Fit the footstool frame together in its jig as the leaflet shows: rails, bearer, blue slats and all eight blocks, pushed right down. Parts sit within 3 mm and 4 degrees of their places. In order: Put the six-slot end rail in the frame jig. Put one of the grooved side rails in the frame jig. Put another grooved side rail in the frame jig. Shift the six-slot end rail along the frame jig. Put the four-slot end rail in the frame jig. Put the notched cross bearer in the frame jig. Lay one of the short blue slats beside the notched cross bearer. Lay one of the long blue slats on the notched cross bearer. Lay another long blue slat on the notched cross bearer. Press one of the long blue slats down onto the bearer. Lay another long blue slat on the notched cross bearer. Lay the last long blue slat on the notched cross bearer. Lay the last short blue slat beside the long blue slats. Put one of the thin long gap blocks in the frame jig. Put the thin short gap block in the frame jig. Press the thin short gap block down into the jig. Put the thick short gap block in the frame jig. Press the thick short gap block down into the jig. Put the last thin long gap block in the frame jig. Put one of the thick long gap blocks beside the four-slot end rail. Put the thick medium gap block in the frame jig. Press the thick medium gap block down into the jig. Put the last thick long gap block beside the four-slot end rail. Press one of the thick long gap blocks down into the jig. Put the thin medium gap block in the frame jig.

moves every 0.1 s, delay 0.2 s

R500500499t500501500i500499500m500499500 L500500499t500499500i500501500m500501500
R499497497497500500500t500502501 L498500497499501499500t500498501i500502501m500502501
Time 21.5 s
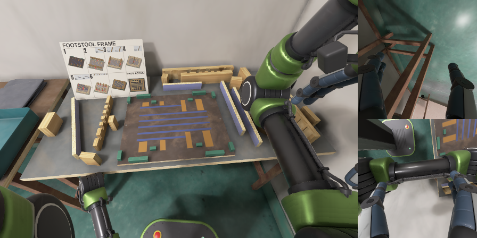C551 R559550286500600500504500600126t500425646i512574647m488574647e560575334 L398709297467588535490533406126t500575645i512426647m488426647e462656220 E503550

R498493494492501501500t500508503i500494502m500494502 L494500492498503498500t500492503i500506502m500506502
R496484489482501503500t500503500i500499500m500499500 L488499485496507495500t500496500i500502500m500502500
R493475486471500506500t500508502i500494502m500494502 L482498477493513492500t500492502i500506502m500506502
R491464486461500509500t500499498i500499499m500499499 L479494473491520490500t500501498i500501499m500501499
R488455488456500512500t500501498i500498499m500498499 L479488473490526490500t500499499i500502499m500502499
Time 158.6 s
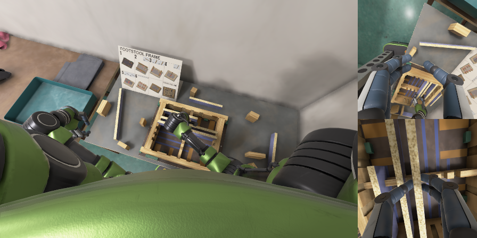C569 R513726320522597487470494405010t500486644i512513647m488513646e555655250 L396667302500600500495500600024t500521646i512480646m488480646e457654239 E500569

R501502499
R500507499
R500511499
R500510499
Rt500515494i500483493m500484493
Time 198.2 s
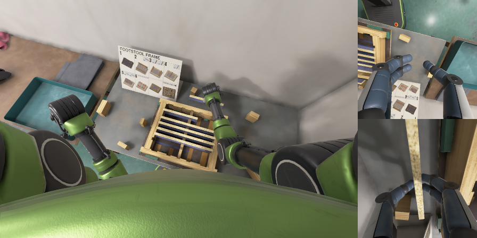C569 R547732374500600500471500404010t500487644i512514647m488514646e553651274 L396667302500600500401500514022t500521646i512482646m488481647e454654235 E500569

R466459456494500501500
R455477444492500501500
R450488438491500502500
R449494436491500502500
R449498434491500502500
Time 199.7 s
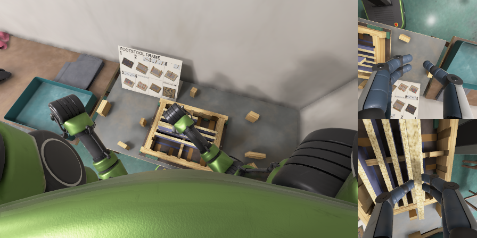C569 R498708311496596473472473408010t500487644i512514647m488514646e556655250 L396667302500600500401500514022t500521646i512482646m488481647e454654236 E500569

R491516487
R497509495499500501500
hold
hold
hold
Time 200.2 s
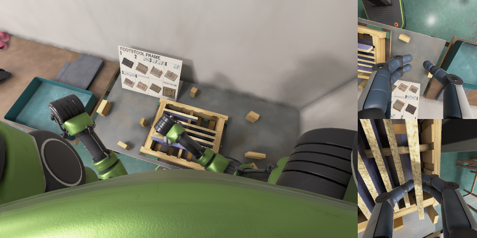C569 R489715300496594467472467410010t500487645i512514647m488514646e555655250 L396667302500600500401500514022t500521646i512482646m488481647e454654236 E500569

hold
R500503499
R501507499500500501500
R501510499
R501510499
R500507499
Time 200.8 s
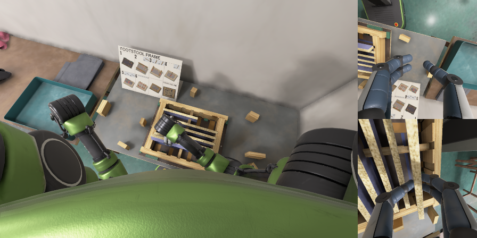C569 R489716300495594467472467410010t500487645i512514647m488514646e555655250 L396667302500600500401500514022t500521646i512482646m488481647e454654236 E500569

Ri500479490m500479490
R498501500
R497500500
R498502500501500502500
R500503499501500504500
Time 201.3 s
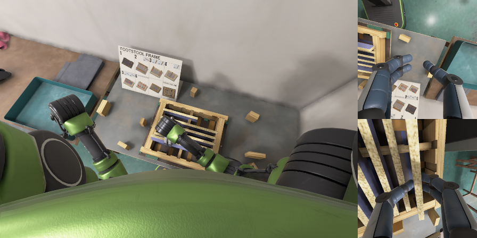C569 R489719300494594467472467410010t500487645i512514646m488514646e555655250 L396667302500600500401500514022t500521646i512482646m488481647e454654236 E500569

R501504500501500505500
hold
R501501503
R502500503502500500500
R501500500507500498500
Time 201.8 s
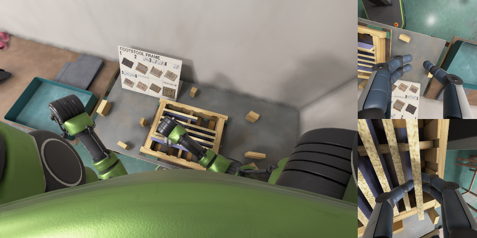C569 R489720300491594467474466410010t500487645i512514646m488514646e556655249 L396667302500600500401500514022t500521646i512482646m488481647e453654236 E500569

R500500495513500496500
R498500490518500495500
R497500488519500494500
R498500490514500496500
hold
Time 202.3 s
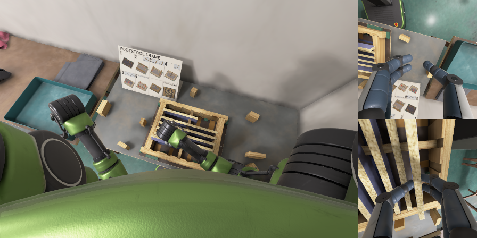C569 R489721300493597478473477407010t500487645i512514646m488514646e559655247 L396667302500600500401500514022t500521646i512482646m488481647e454654236 E500569

hold
hold
hold
hold
R501507499501499499500
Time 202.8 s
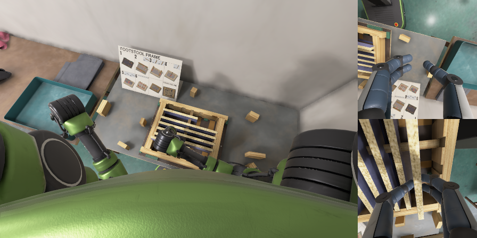C569 R489721298497599490472489405010t500487645i512514646m488514646e561655246 L396667302500600500401500514022t500521646i512482646m488481647e454654236 E500569

R501513500502499499500
R501515500
R501511501
R500506498t500521490
R500503496
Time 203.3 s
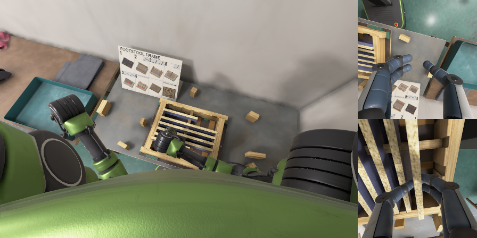C569 R489724298498600491473491404010t500487645i512514646m488514646e561655247 L396667302500600500401500514022t500521646i512482646m488481647e454654236 E500569

R500502497
R501503499
R501508500
R501512499
R500513499
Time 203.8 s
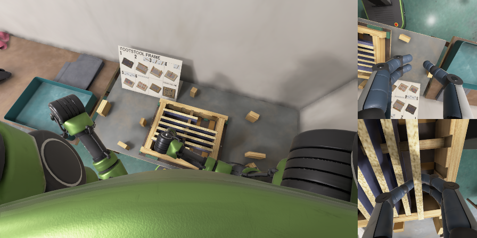C569 R489726298498600492473491404010t500487645i512514646m488513646e561655247 L396667302500600500401500514022t500521646i512482646m488481647e454654236 E500569

R500510499
R500506499
R500503499t500515494i500484493m500484493
R500503499500500500500t500505498i500494498m500495498
Rt500499500i500501500m500501500
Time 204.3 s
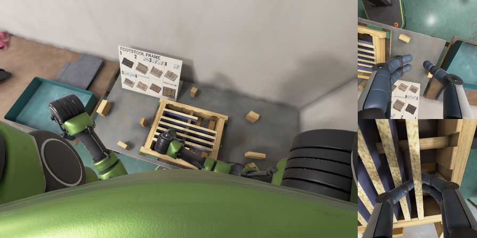C569 R488730298498600492473491404010t500487645i512514646m488514646e560655247 L396667302500600500401500514022t500521646i512482646m488481647e454654236 E500569

Rt500498500i500502500m500502500
Rt500496500i500503500m500503500
Ri500503500m500503500
Rt500495501
R501502500t500494502
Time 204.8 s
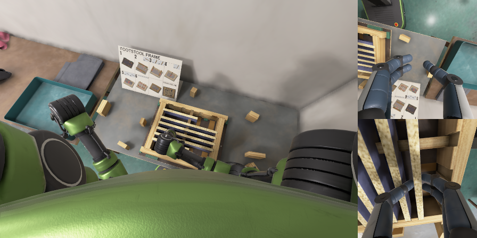C569 R488730298498600493473492404013t500486644i512516647m488516646e560655248 L396667302500600500401500514022t500521646i512482646m488481647e453654236 E500569

hold
Rt500493502
hold
Rt500492502
Rt500491502
hold
Rt500490503
R501497501
R501489501t500490503
R504475506499501500500t500486503i500503500m500503500
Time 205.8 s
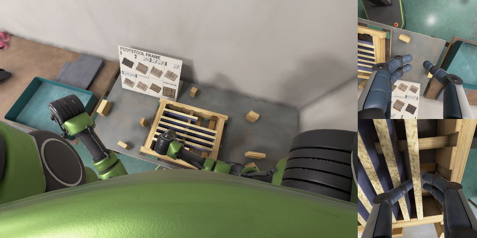C569 R488730298498600493473492404017t500484644i512518647m488518647e560655248 L396667302500600500401500514022t500521646i512482646m488481647e454654237 E500569

R509460514500503500500t500486502
R520456527500506500500t500485501i500506500m500506500
R533464542501510500500t500496499
R545477553501513499500t500501499i500506500m500506500
R555488558501515499500t500504499
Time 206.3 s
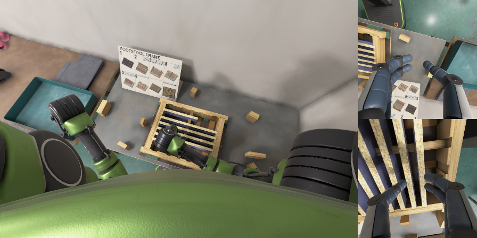C569 R490720301497600492470492405036t500469647i512522647m488521647e561655246 L396667302500600500401500514022t500521646i512482646m488481647e454654236 E500569

R561494557501516499500t500503499
R566497553501517499500
R570498548502517499500
R574499543502516499500
R578499537502516499500
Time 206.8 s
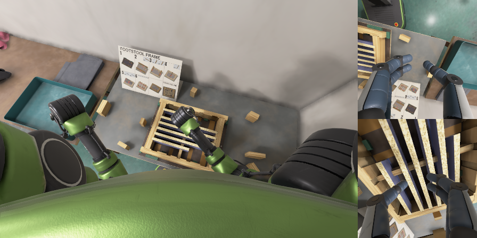C569 R513714325496600493450492414039t500471645i512527647m488527647e560655246 L396667302500600500401500514022t500521646i512482646m488481647e454654236 E500569

R580500531501516498500
R582500524501516498500
R584500519501516498500
R585500513501516498500
R586500507502516498500
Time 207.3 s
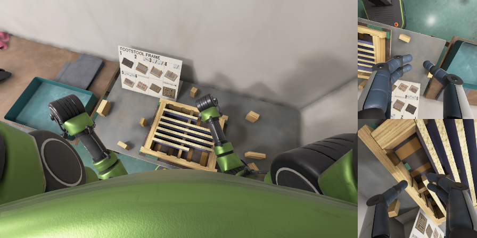C569 R543714340495600495432493427039t500471645i512528647m488527647e558655247 L396667302500600500401500514022t500521646i512482646m488481647e453654236 E500569

R586500500501516498500
R586500494501516498500
R585499488501516498500
R584499483501515498500
R582500477501515498500
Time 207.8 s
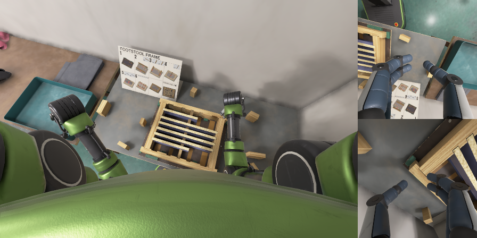C569 R577714343495600497418495443039t500471645i512528647m488527647e557655248 L396667302500600500401500514022t500521646i512482646m488481647e453654236 E500569

R581500471501515498500
R579500465500516498500
R576500459500516498500
R573500454500516498500
R570500450500515498500
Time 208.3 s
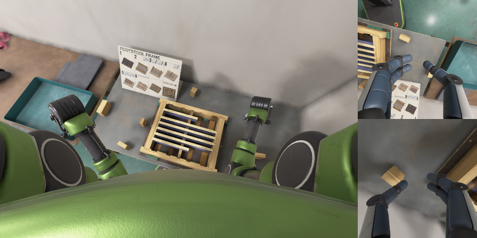C569 R607714335496600499409496460039t500471645i512528647m488527647e557655249 L396667302500600500401500514022t500521646i512482646m488481647e453654236 E500569

R567500446500515498500
R563500441500515498500
R559500437500515498500
R554500433500515498500
R549500429499515498500
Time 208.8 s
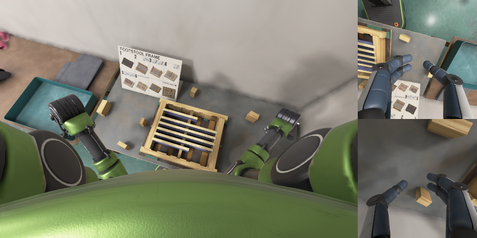C569 R637714314497600500402497482039t500471645i512528647m488527647e559655251 L396667302500600500401500514022t500521646i512482646m488481647e453654236 E500569

R545500426499515499500
R540501423499515499500
R535503421499515499500
R530506421499515498500
R524510422499514498500
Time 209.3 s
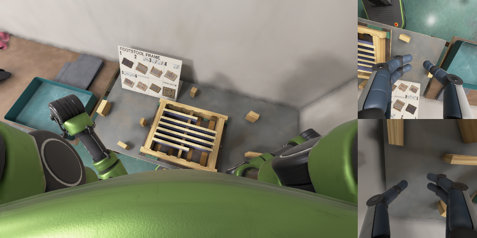C569 R656714286498600501400498502039t500471645i512528647m488527647e561655251 L396667302500600500401500514022t500521646i512482646m488481647e453654236 E500569

R518514432499512498500
R511517449499509499500
R505516469
R502511485
hold
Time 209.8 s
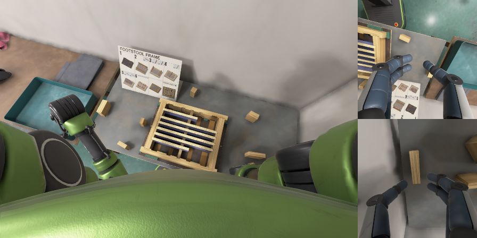C569 R665719260500600500402500519039t500471645i512528647m488527647e563655250 L396667302500600500401500514022t500521646i512482646m488481647e453654236 E500569

R500502498500501500500
R499500499
hold
R499500499
R499505500
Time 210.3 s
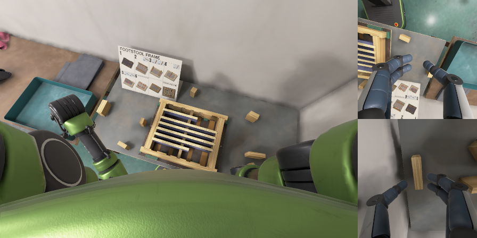C569 R666721257500600500402500521039t500471645i512528647m488527647e564655249 L396667302500600500401500514022t500521646i512482646m488481647e453654236 E500569

R499511500
R500521500
R500528500t500504500i500495500m500496500
R500529500i500494500m500495500
R500523500t500504500m500495500
R499514499t500504500i500494500m500495500
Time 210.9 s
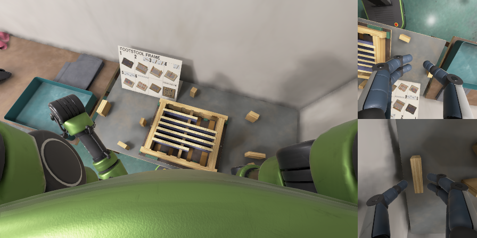C569 R666727257499600500402499521038t500472645i512527647m488527647e565654250 L396667302500600500401500514022t500521646i512482646m488481647e453654236 E500569

Rt500504500i500494500m500495500
R499502499t500504500i500494500m500495500
Rt500504501i500494500m500495500
Rt500501501i500499500m500495500
Ri500498499m500499500
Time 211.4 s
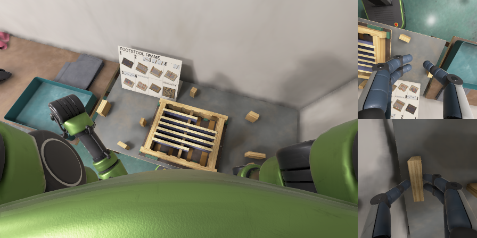C569 R666733257500600500402500521023t500478645i512518647m488519647e566654250 L396667302500600500401500514022t500521646i512482646m488481647e453654236 E500569

Rt500510496i500492497m500494498
Rt500519492i500485494m500487495
Rt500525488i500480492m500482492
Rt500523489m500481492
Ri500479492
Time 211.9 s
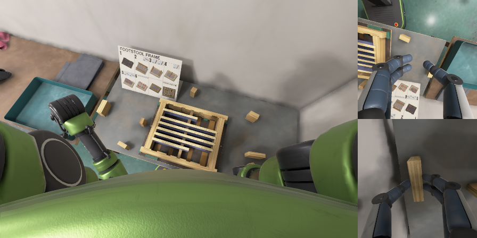C569 R666733257500600500402500521020t500480645i512517647m488517647e566654250 L396667302500600500401500514022t500521646i512482646m488481647e453654236 E500569

Ri500479491
hold
hold
R499491499
R499480499
R499461499
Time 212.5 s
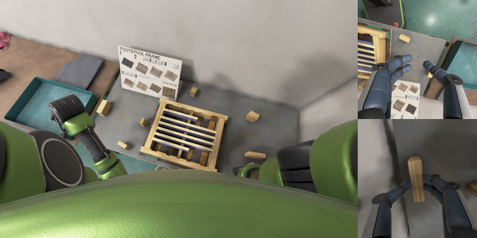C569 R666733257500600500402500521018t500482644i512516647m488517647e566654250 L396667302500600500401500514022t500521646i512482646m488481647e453654236 E500569

R499444500
R497432504500503500500
R492429509500508500500
R481443521501518501500
R469460533502528502500
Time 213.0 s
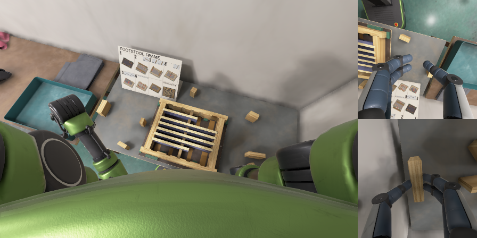C569 R665718257500600500402500521018t500482644i512516647m488517647e563655249 L396667302500600500401500514022t500521646i512482646m488481647e453654236 E500569

R458477542502535502500
R451487544502539502500
R446494544502540501500t500521491m500480491
R443497542503540501500
R440499540503539501500
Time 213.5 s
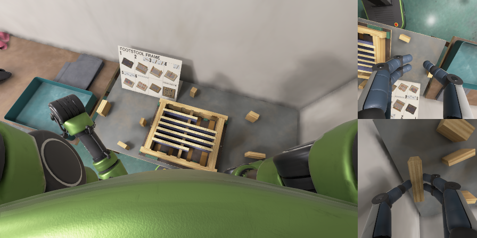C569 R653702270499600502416498554018t500482644i512516647m488517647e558655249 L396667302500600500401500514022t500521646i512482646m488481647e453654236 E500569

R439500539503537500500
R443500542506535497500
R449500548510532494500
R457500555516528491500
R461500560521525491500
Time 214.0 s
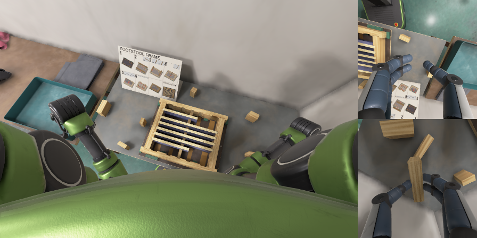C569 R630701286502600507454495588018t500482644i512516647m488517647e553655246 L396667302500600500401500514022t500521646i512482646m488481647e453654236 E500569

R461500561524524492500
R458499558526525496500
R453500552526527501500
R449499546525529506500
R443500539522531511500
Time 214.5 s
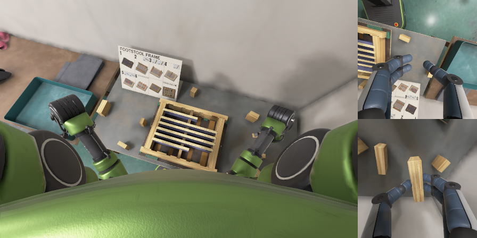C569 R616701307519595526483477596018t500482644i512516647m488517647e551654240 L396667302500600500401500514022t500521646i512482646m488481647e453654236 E500569

R439500531519532515500
R435501521514533518500
R433501512509533520500
R431502501503533521500
R430503492498532521500
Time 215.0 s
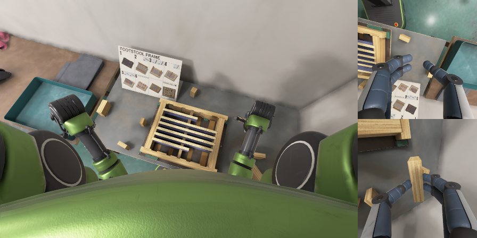C569 R592700325525586545529449581018t500482644i512516647m488517647e552654235 L396667302500600500401500514022t500521646i512482646m488481647e453654236 E500569

R430503482493530520500
R430502474489528518500
R433501465485526515500
R437500458482525511500
R442500451479524507500
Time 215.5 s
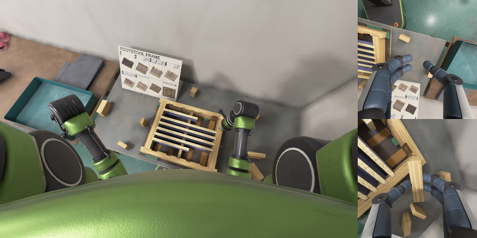C569 R565701322520592533572464560018t500482644i512516647m488517647e554653230 L396667302500600500401500514022t500521646i512482646m488481647e453654236 E500569

R445499448479525503500
R445499453484529501500
R443500460489533500500
R443502466494538500500
R444505467497540500500
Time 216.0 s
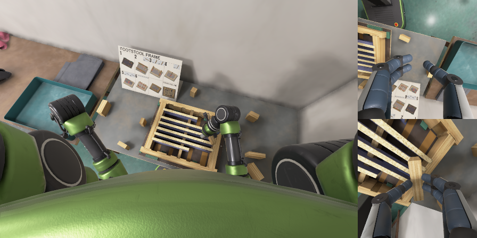C569 R542701304518598502591482537018t500482644i512516647m488516646e561652224 L396667302500600500401500514022t500521646i512482646m488481647e453654236 E500569

R449509467498540500500
R456514468499537500500
R469519475499527500500
R482521483499517500500
R492517491
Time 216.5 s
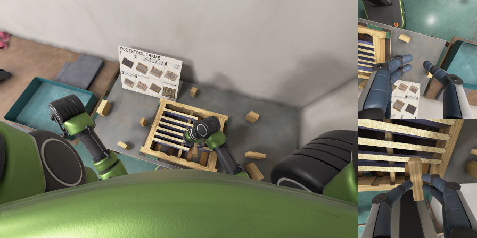C569 R521703290518598487597481488018t500482644i512516647m488516646e573650222 L396667302500600500401500514022t500521646i512482646m488481647e453654236 E500569

R497510496500504501500
hold
hold
hold
hold
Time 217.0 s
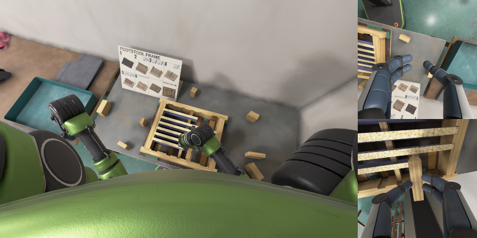C569 R516709286516597484595480474018t500482644i512516647m488516646e577649223 L396667302500600500401500514022t500521646i512482646m488481647e453654236 E500569

R499501500500499498500
R499503501500498497500
R498505501500498497500
R499507501
hold
R501503501500500499500
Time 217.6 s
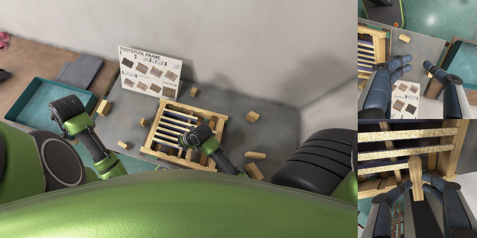C569 R516710287518597484594479475018t500482644i512516647m488516646e577649224 L396667302500600500401500514022t500521646i512482646m488481647e453654236 E500569

R502501502
R502500502501500499500
R500502498505500498500
R498504493510500497500
R497504492510500497500
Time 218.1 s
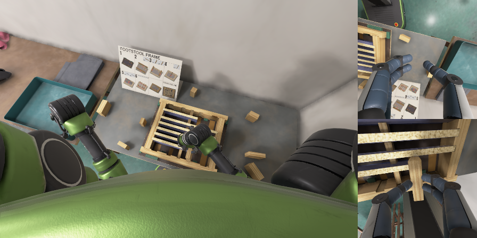C569 R516712287519597484594477475018t500482644i512516647m488516646e576650225 L396667302500600500401500514022t500521646i512482646m488481647e453654236 E500569

R497502494
R496500497
R497500498501500501500
R501500498502500506500
R506501497503500510500
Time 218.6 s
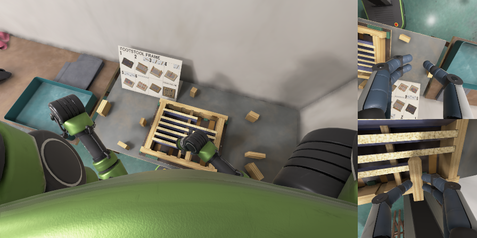C569 R515713286522597494594477473018t500482644i512516647m488516646e582648225 L396667302500600500401500514022t500521646i512482646m488481647e453654236 E500569

R511502496504500514500
R512503495504500515500
R510502496504500511500
hold
hold
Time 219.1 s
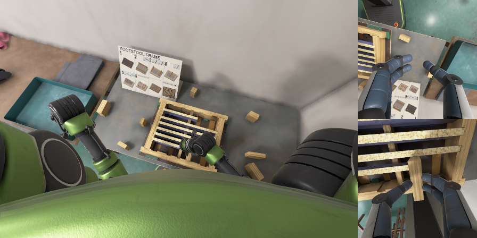C569 R517714285510599497596490473018t500481644i512516647m488516646e584645217 L396667302500600500401500514022t500521646i512482646m488481647e453654236 E500569

R500500500500500501500
R500500500
hold
hold
R501506499
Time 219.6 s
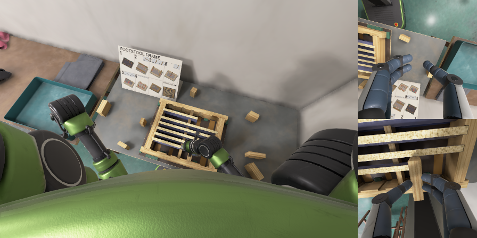C569 R518714285504600499596496473018t500481644i512516647m488516646e585643213 L396667302500600500401500514022t500521646i512482646m488481647e453654236 E500569

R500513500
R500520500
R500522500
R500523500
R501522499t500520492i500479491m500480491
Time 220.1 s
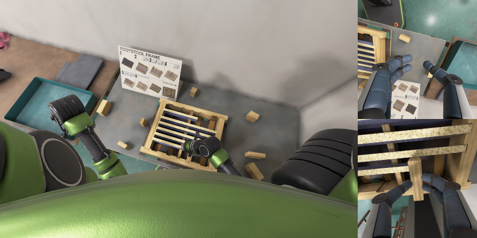C569 R518717285504600499596496473018t500481644i512516647m488516646e584644213 L396667302500600500401500514022t500521646i512482646m488481647e453654236 E500569

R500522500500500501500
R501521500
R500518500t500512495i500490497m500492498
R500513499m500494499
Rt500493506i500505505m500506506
